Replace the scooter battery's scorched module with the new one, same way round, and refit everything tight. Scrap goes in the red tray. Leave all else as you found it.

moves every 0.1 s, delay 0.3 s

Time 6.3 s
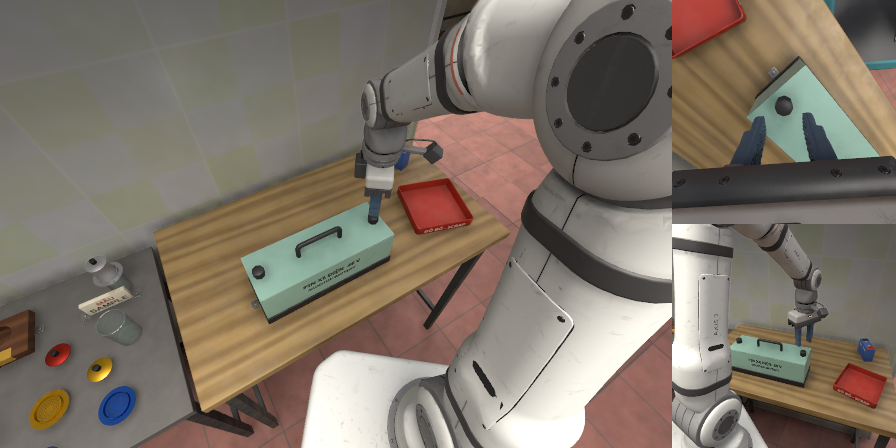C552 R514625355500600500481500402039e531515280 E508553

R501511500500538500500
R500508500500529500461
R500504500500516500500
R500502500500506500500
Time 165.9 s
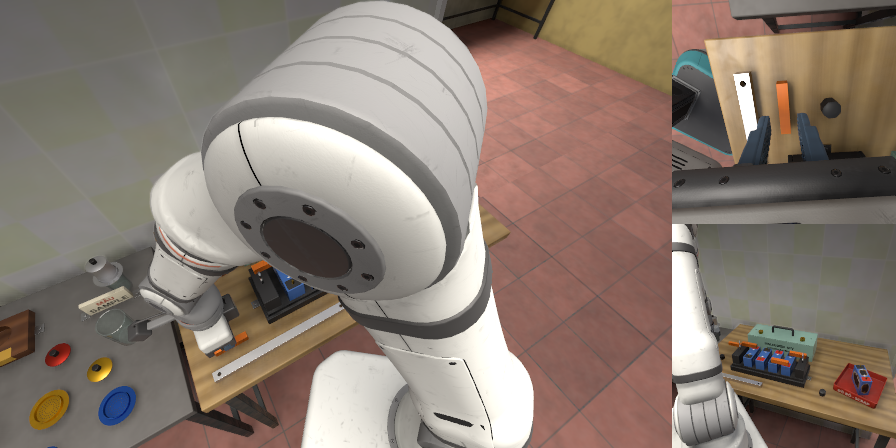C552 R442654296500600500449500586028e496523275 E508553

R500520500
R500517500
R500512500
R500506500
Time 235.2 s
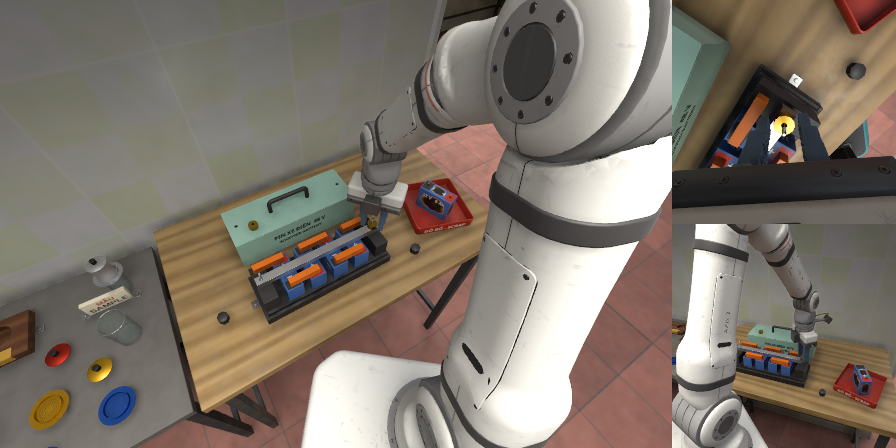C552 R514641355500600500599500484029e529518290 E508553

R500500500500444500500
R500500500500445499500
R500500500500445499500
R500500500500445500500
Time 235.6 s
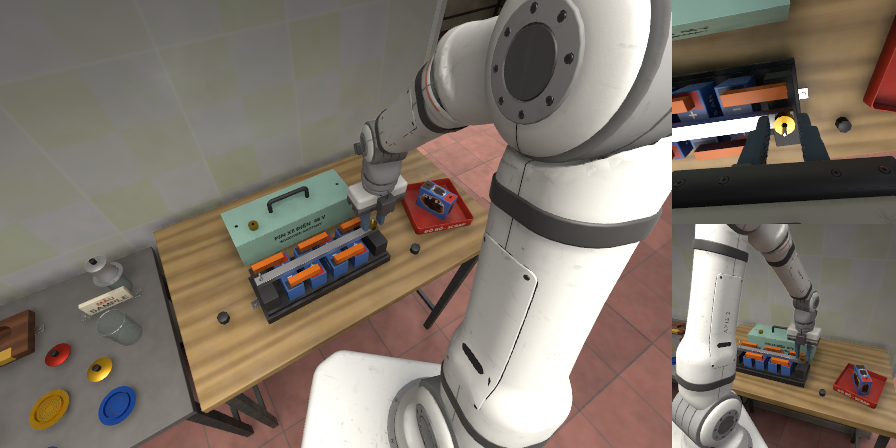C552 R514641355500600501585500553029e529518290 E508553

R500500500500444500500
R500500499500444499500
R500500499500445499500
R500499500500445500500
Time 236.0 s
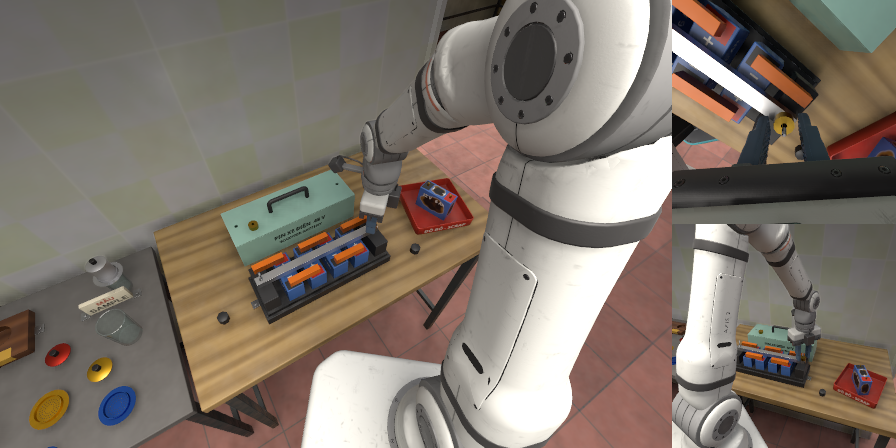C552 R514641355499600500508500600029e529518290 E508553

R500499500500444500500
R500500500500444500500
R500500500500445500500
R500500500500449500500
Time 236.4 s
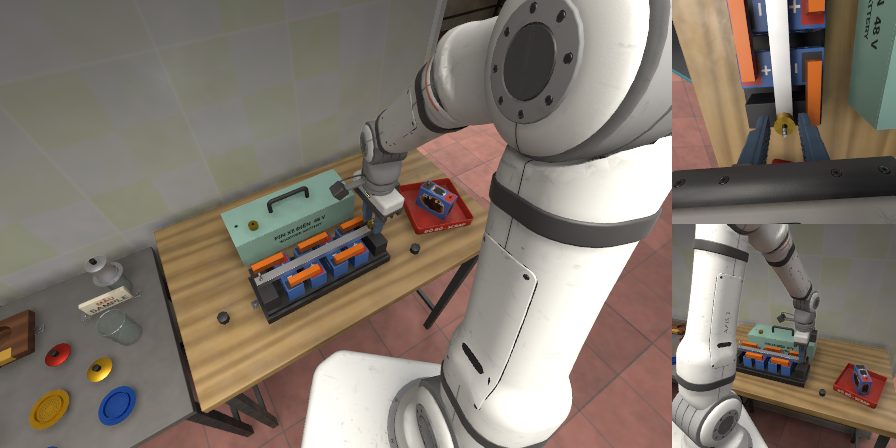C552 R514641355500600500432500574029e529518290 E508553

R500500500500468499500
R500500500500488499500
R500500500500498500500
R500500500500500501492
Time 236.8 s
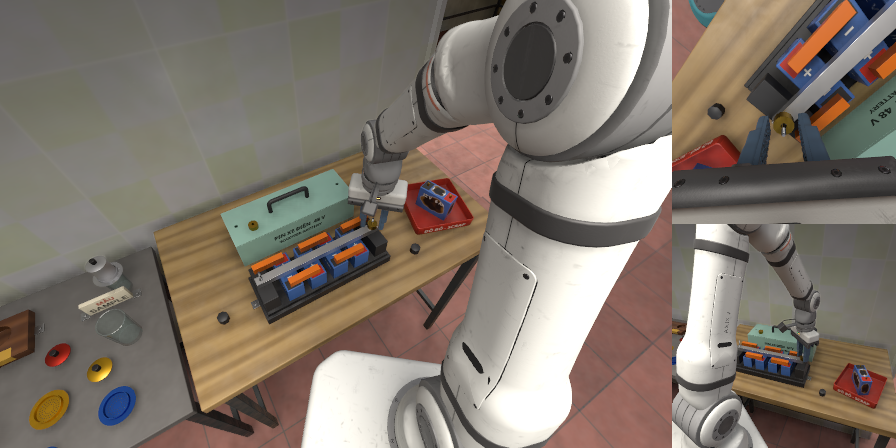C552 R514641355499600500401499512029e529518290 E508553

hold
hold
hold
R500499500500500500492
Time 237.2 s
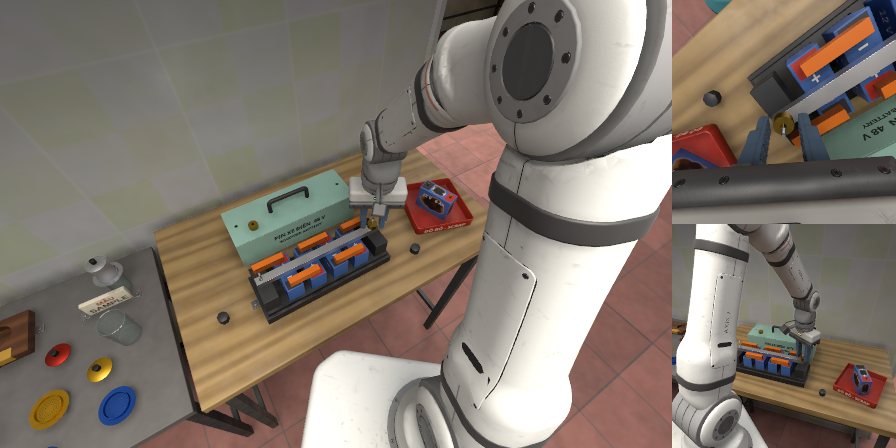C552 R514641355500600500400500502029e529518290 E508553

hold
R500499500500504500500
R500499500500523500500
R500499500500544500500
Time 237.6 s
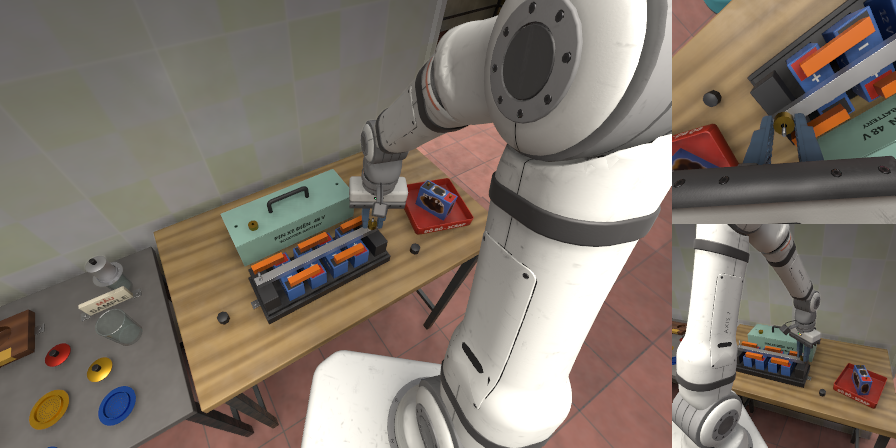C552 R514641355499600500400499502022e529518290 E508553

R500499500500553500500
R500500500500555500500
R500500500500556500500
R500500500500556500500
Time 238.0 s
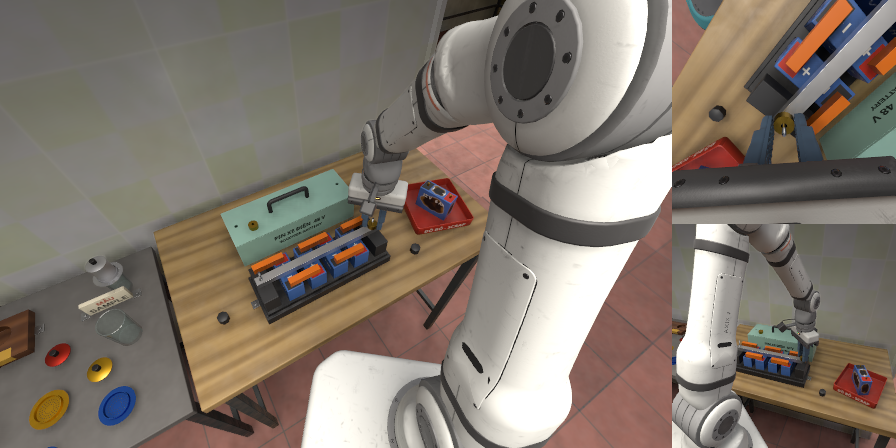C552 R515641355500600500410500544021e529518290 E508553

R500500500500555500500
R500500500500555500500
R500500500500556500500
R500500500500556501500
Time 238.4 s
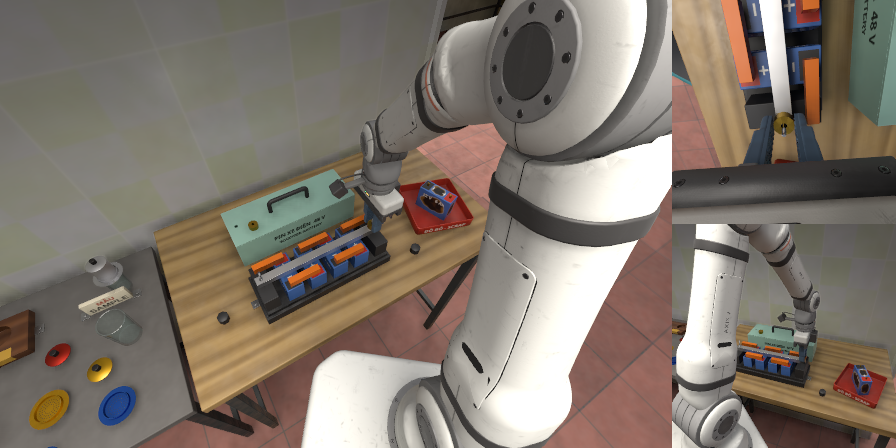C552 R514642355500600500471500596021e529518290 E508553

R500500500501555501500
R500500500501555500500
R500500500500556500500
R500500500500556500500
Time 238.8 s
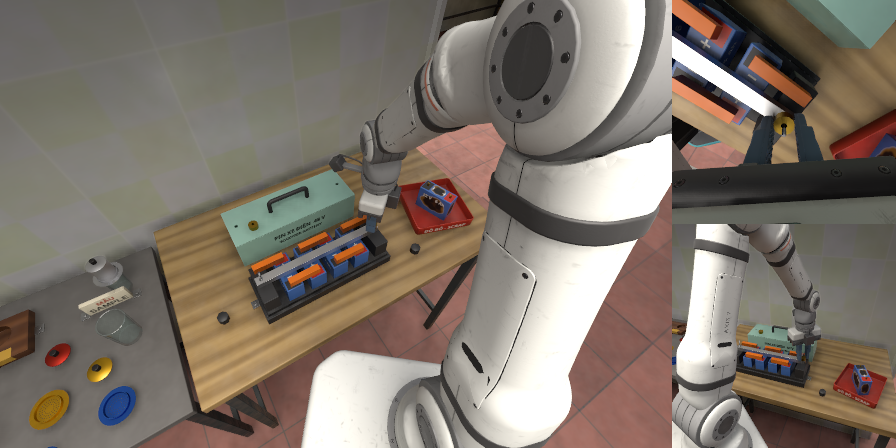C552 R514642355500600500542500591021e529518290 E508553

R500500500500555500500
R500500500500555500500
R500500499500556500500
R500500499500556501500
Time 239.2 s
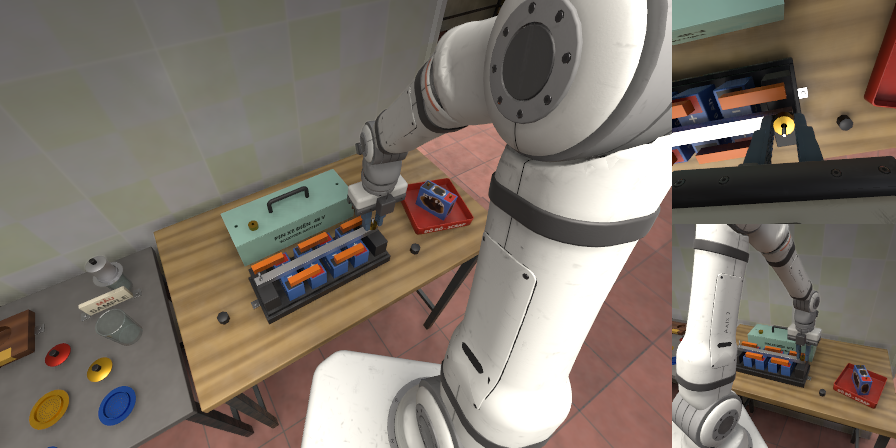C552 R515642355500600500595500530021e529518290 E508553

R500500500500556501500
R500500500500554500500
R500500500500498500500
hold
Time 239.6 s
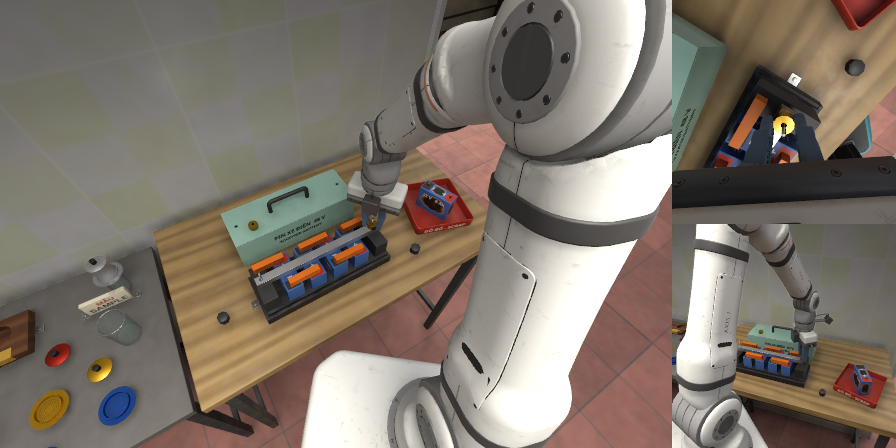C552 R514642355500600500587500451022e529518290 E508553

hold
hold
hold
R500500500500504500490
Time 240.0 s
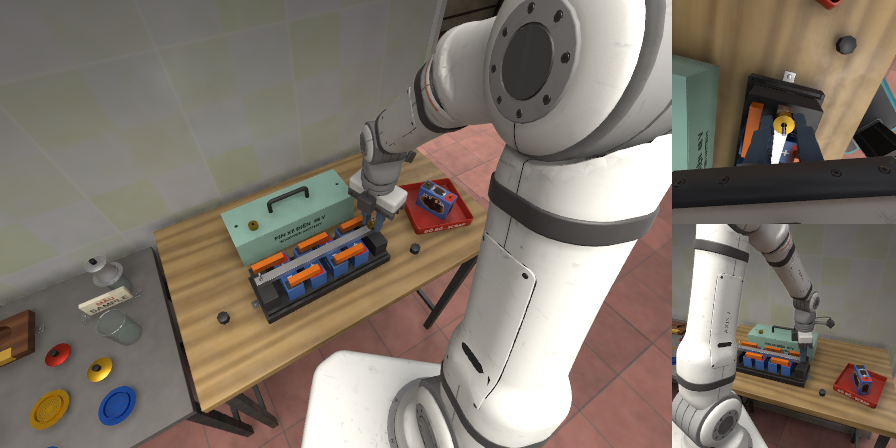C552 R514642355500600500576500435021e529518290 E508553

R500500500500509500500
R500500500500513500500
R500500500500515500500
R500500500500499500500
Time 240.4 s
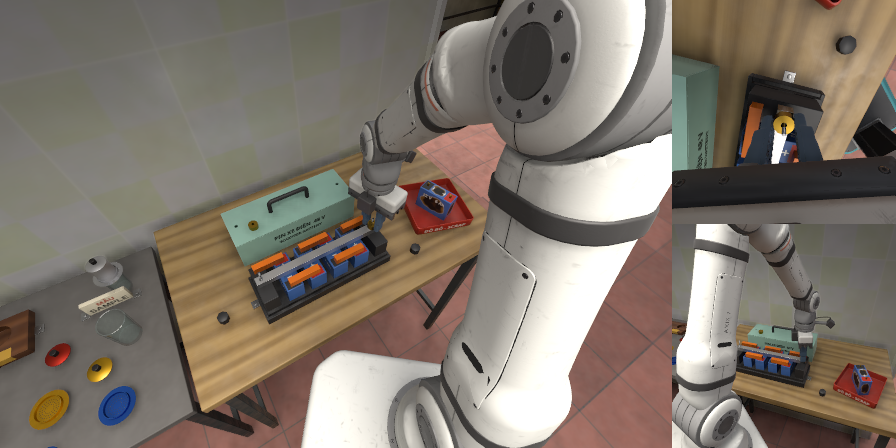C552 R514642355500600500574500433021e529518290 E508553

hold
hold
hold
hold
